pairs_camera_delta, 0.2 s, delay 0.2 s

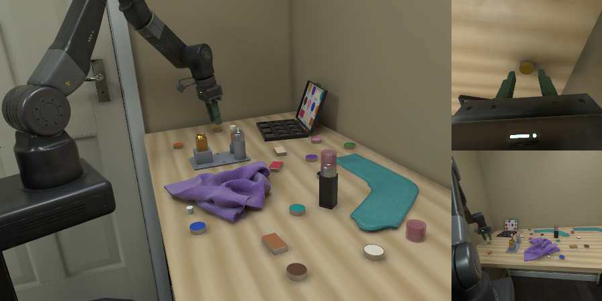R -36 -110 1330, 24 89 39, -40 -28 87, 42. Base. Camera 391, -8 -94 -34

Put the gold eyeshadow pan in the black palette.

position x=+1 y=+4 z=+2 rotation rx=+0.1 ry=-0.1 rz=-0.1 | base forward=+0 left=+0 turn_left=+0.0
